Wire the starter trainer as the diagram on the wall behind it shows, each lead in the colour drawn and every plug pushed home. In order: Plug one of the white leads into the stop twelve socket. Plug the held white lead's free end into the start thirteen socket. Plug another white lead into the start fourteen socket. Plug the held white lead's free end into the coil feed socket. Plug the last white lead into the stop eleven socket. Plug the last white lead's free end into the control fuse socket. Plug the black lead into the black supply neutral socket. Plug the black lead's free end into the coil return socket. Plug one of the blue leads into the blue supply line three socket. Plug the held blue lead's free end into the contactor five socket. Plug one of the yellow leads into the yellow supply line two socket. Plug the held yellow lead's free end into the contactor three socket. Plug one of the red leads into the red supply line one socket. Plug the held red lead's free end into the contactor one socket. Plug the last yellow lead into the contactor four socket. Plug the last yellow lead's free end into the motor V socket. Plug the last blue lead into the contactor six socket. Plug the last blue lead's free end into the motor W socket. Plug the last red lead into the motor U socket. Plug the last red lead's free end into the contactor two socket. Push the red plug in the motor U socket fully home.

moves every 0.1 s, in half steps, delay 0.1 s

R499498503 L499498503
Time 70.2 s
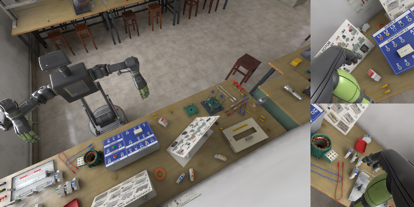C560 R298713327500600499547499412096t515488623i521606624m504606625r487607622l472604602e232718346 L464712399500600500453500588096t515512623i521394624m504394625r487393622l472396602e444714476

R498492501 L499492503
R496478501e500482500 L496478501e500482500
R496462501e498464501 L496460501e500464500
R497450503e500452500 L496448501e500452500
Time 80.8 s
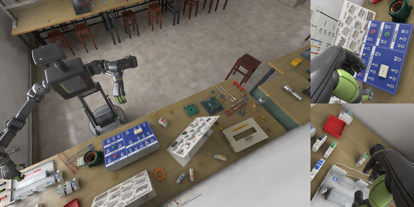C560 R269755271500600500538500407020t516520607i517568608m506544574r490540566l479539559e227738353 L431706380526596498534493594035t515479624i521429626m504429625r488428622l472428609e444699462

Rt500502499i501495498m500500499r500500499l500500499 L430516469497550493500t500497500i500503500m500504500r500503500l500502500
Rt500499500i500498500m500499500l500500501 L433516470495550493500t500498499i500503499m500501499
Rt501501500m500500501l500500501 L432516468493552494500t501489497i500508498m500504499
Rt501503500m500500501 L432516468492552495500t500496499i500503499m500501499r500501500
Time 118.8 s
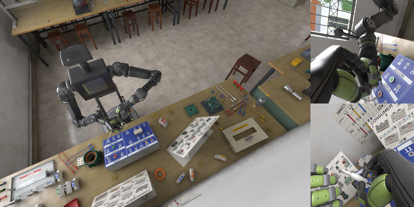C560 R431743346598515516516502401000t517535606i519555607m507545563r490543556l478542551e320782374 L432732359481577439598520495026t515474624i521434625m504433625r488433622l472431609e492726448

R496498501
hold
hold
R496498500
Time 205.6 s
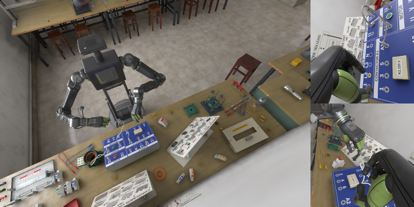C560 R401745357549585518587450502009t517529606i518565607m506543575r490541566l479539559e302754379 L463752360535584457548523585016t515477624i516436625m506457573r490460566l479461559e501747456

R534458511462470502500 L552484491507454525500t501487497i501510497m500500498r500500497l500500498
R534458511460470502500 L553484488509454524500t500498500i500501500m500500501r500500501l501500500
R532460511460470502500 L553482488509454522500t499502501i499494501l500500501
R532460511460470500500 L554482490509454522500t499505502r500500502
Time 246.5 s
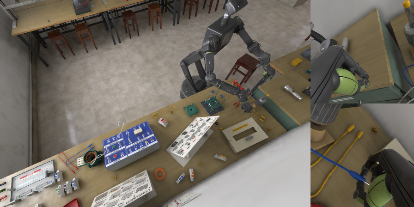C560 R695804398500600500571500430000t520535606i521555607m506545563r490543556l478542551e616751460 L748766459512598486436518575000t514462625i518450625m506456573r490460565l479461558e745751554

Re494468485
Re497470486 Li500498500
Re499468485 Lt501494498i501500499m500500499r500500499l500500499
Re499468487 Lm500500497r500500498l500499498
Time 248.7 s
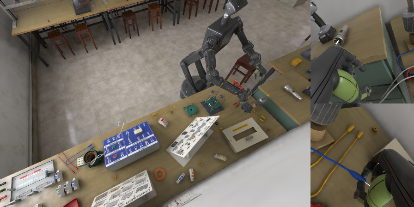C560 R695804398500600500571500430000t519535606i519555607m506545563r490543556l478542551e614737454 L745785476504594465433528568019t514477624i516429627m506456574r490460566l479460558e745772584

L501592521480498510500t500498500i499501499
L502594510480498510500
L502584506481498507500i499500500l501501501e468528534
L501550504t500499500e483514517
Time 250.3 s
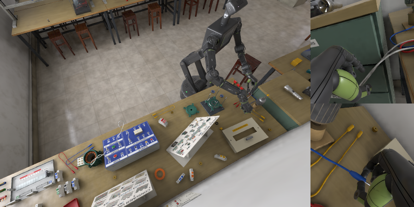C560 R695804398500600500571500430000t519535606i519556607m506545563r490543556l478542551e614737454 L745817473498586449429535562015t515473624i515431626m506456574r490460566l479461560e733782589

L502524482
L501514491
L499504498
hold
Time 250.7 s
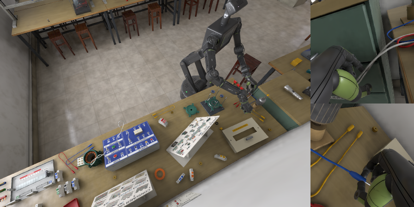C560 R695804398500600500571500430000t518535606i519556607m506545563r490543556l478542551e614737454 L746822469498586449429535562015t515473624i515431626m506456574r490460566l479461560e731782586

Lt500496500i500505500
hold
Lt500496500i500505500
Lt500496500i500505500
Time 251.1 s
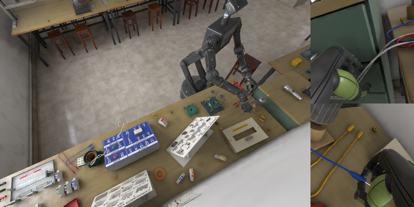C560 R695804398500600500571500430000t518535606i519556607m506545563r490543556l478542551e614737454 L746822469498586449429535562010t515470624i515435626m506456574r490460566l479461560e731782586

Li501505500
Lt500496500i501505500
Lt500496500i501505500
Lt500496500i500505500
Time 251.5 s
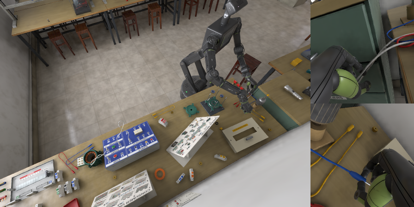C560 R695804398500600500571500430000t518535606i519556607m506545563r490543556l478542551e614737454 L746822469498586449429535562003t515466624i516440626m506456574r490460566l479461560e731782586

Lt500496500i500505500
Lt499496500i500505499
Lt500496500i501506499
Lt500496500i501506499
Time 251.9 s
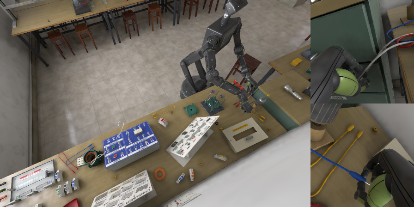C560 R695804398500600500571500430000t518535606i519556607m506545563r490543556l478542551e614737454 L746822469498586449429535562000t515462624i516445626m506456574r490460566l479461560e731782586

Lt500495500
Lt500494500i501505499
Lt500493500
Lt500495499i500503499
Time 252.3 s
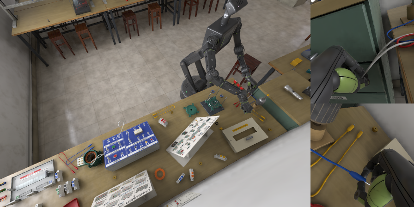C560 R695804398500600500571500430000t518535606i519556607m506545563r490543556l478542551e614737454 L746822469498586449429535562000t515459626i517448626m506456574r490460566l479461560e731782586

Rt500511494i502491495 Lt501487496i501512496m500500499r500500499l500500499
Lt502479492i503519492m500500497r500500497l500500497
Lt503474490i505523489
Lm500500497r500500497l501500497
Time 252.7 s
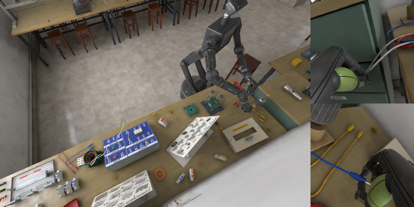C560 R695804398500600500571500430000t517536606i520556607m506545563r490543556l478542551e614737454 L746822469498586449429535562000t514459626i517450625m506456572r490460564l479461558e731782586

L501494502m500500497r500500497l501499497
L504476505499500498500m500500497r500500497
L507452508498498494500m500500497r500500497l500500498
L507438508499498492500m500500497r500500497l500500498e521490505
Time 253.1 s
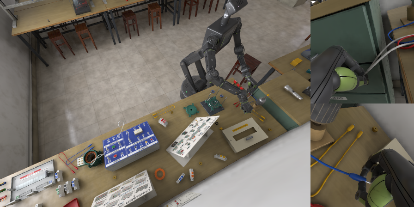C560 R695804398500600500571500430000t517536605i520556607m506545563r490543556l478542551e614737454 L746819470499586449429536561000t513458626i517450625m506456568r491460561l479460555e733782587

L505438509499498492500m500500497l500500498e524486502
L507440508499498492500m500500497r499499498l500499498
L509438507499498492500m500500497
L512438504501498491500m500499498r500499499l500499499
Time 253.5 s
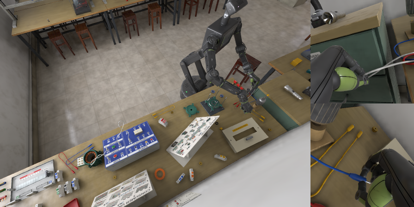C560 R695804398500600500571500430000t517536605i520556607m506545563r490543556l478542551e614737454 L748806471505585448431540560000t513458626i517450625m506456565r490460558l479460552e737779588

L514440503499498492500r500499499l500499499
L513440501498498490500m500499499
L515440501498498490500r500499499l500499499
L516440498500500489500r500499499
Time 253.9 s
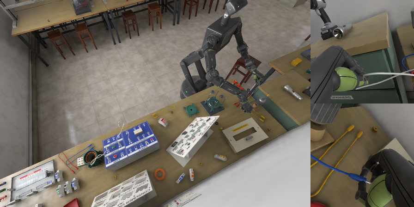C560 R695804398500600500571500430000t517536605i520556607m506545563r490543556l478542551e614737454 L751793471512585448433545559000t513458626i517450625m506455563r490459557l478459551e740777586

L518440497501500491500e525476482
Rt503510495 L518442495501498491500r499498499e525476480
L521444492501498491500
L522444490501500491500
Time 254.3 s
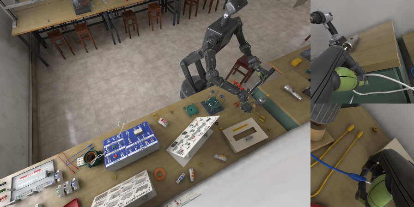C560 R695804398500600500571500430000t517536605i520556607m506545563r490543556l478542551e614737454 L755781470518584449436549558000t513458626i517450625m506455563r490457556l478458551e745772582

L522444491501500491500
L516464496502498493500
L506484500
hold
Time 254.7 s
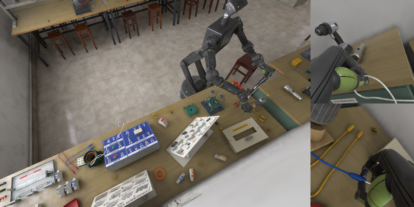C560 R695804398500600500571500430000t518536606i520556607m506545563r490543556l478542551e614737454 L759772468523584450438552559000t513458626i517450625m506455563r490457556l478458551e747769579

hold
hold
hold
hold
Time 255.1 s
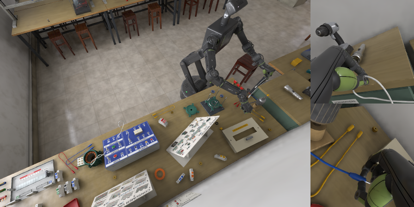C560 R695804398500600500571500430000t518536606i520556607m506545563r490543556l478542551e614737454 L759772468523584450438552559000t513458626i517450625m506455563r490457556l478458551e747769579

hold
hold
R507512506
R512526508500498500500
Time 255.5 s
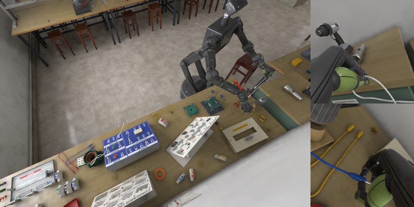C560 R695804398500600500571500430000t518536606i520556607m506545563r490543556l478542551e614738454 L759772468523584450438552558000t513458626i517450625m506455563r490457556l478458551e747769579

R512530508
R509526507500498500500
R505524507
R502520506t502508497i500492496
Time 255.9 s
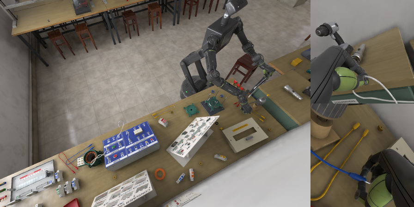C560 R697811399500600500573500431000t518536606i520556607m506545563r490543556l478542551e618741455 L759772468523584450438552558000t513458626i517450625m506455563r490457556l478458551e747769579

R501508504499500498500t501503499i500497499
Rt500499500i500501500
Rt500497501i501503500
R499498503t500495501i501505499
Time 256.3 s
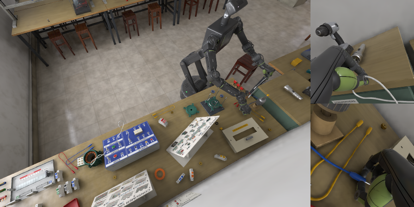C560 R697813399501600500573500431002t518534606i520557608m506545563r490543556l478542551e618742455 L759772468523584450438552558000t513458626i517450625m506455563r490457556l478458551e747769579

Rt499492501i499509499m500499505r500498503l500499501
Rt500495500i498507500m500500506r501497504l501498505
Rt500499499i498504500m500500506r500500505l500499504
Ri498500500m500500506r500499503l500499503
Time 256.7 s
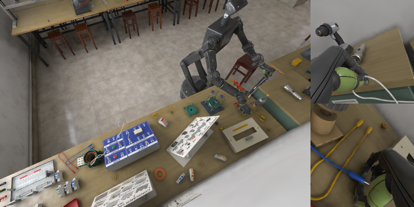C560 R697813399501600500573500431013t518527607i519566608m506544568r490541559l479540554e618742455 L759772468523584450438552558000t513458626i517450625m506455563r490457556l478458551e747769579

Rm500499505r500500502l500500502
Rr500500502
Rm500500502r500500502l501500502
Rr500500502
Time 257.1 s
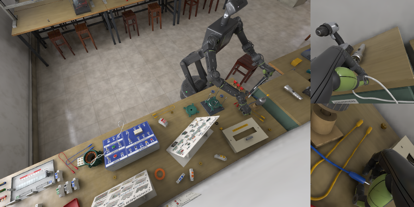C560 R697814399501600500573500431011t518529606i517565607m506543574r490541563l479540557e618742455 L759772468523584450438552558000t513458626i517450625m506455563r490457556l478458551e747769579

Rr500500502l500500502
Rr500500502
Rr500500502
R501496504
Rl501499501
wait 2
R499476503 L500462504502512493500
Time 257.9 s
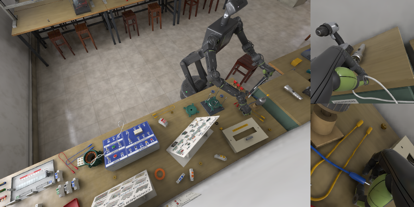C560 R698813399501600500573500431011t518529606i517565607m506543574r490541566l479539560e618742455 L759772468523584450438552558000t513458626i517450625m506455563r490457556l478458551e747769579

R499454503499500498500 L498426505503524486500
R500436504500502494500 L498408507504530481500e553442504
R498428507500502489500 L497410508504530481500e553438504
R496416506500504483500e459470494 L497410508504530481500
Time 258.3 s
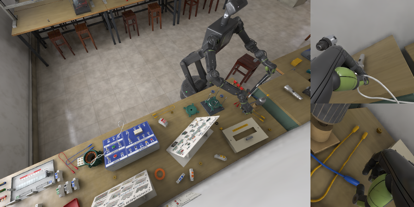C560 R698804400504600500572497431011t518529606i517565607m506543574r490541566l479539560e613737454 L759757468524582449454556569000t513458626i517450625m506455563r490457556l478458551e757758580

R496406506500506477500e452470497 L497414508504532483500
R497398510500506472500e449472500 L495412508504532483500
R497396514501506470500e449476502 L495412510504532481500
R497394516501508468500 L494412513503534480500
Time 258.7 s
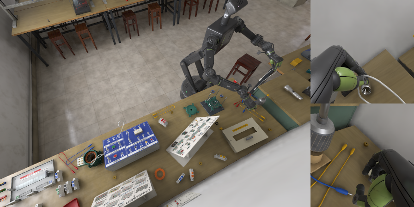C560 R698784401522598499567484428011t518529606i517565607m506543574r490541566l479539560e601731454 L758739469522581446479558579000t513458626i517450625m506455563r490457556l478458551e766744581

R498396518501510468500 L493412515505534479500
R501398521502510467500 L491412516506534481500
R503400525505512468500 L490414514506534481500
R504402533507512467500 L489416515505536479500
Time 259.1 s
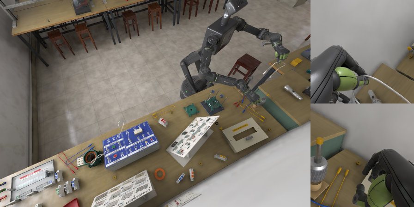C560 R699762404544590498556470423011t518529606i517565607m506543574r490541566l479539560e592728455 L756720471521580444509555583000t513458626i517450625m506455563r490457556l478458551e771728583

R506402538508512465500 L487418518505536479500
R508406544512512463500 L484420521505536479500
R510412550514512465500 L483422522505538479500
R513418557519512465500e491496504 L483424522505538479500
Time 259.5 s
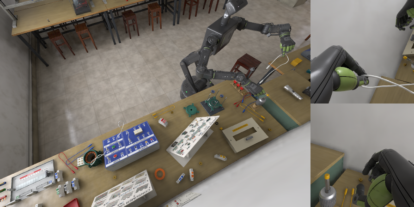C560 R701741412566575498539464415011t518529606i517565607m506543574r490541566l479539560e587727457 L753703475518580442539548578000t513458626i517450625m506455563r490457556l478458551e772716581

R516426565523510466500e494496502 L481428524505538479500
R519434574525506465500 L478432527504538477500
R522446581528504466500 L476434528504536477500
R524458587530500467500 L476436528506536476500
